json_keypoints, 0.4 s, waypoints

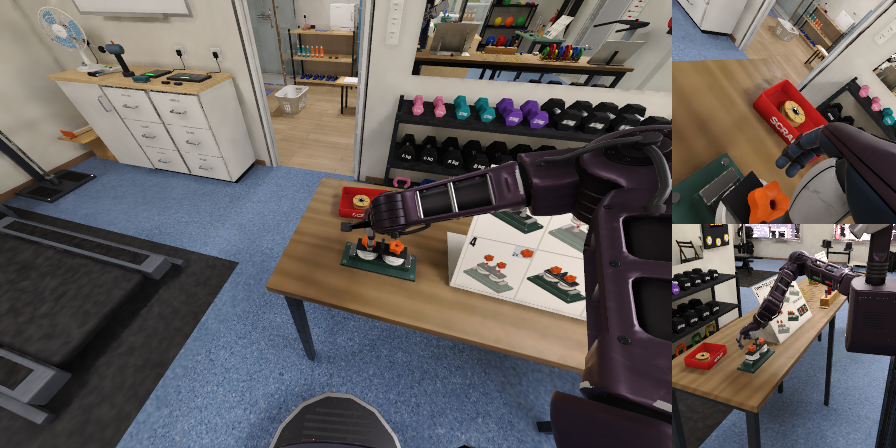R 511 -58 82, 0 0 -100, 100 4 0, 52, tips 15 3 105, 20 68 105, 5 68 105, -8 34 56, -18 33 50. Base. Camera 130 3 526, 69 5 -73, 7 -100 0
{"arm": {"points": [511.0, -57.5, 202.0, 474.5, -59.5, 82.1, 546.8, -56.5, 81.8], "thumb": [14.6, 3.2, 104.6], "index": [19.8, 68.0, 105.1], "middle": [5.1, 68.2, 105.2], "ring": [-8.2, 33.6, 55.6], "little": [-17.6, 32.9, 49.6]}, "base": [0.0, 0.0, 0.000]}

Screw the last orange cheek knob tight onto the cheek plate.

{"arm": {"points": [495.7, -51.2, 203.5, 463.8, -53.4, 83.6, 526.8, -49.9, 83.3], "thumb": [14.0, 8.8, 104.6], "index": [19.8, 67.0, 105.1], "middle": [5.0, 67.9, 105.1], "ring": [-8.3, 33.8, 54.9], "little": [-17.9, 33.3, 49.2]}}
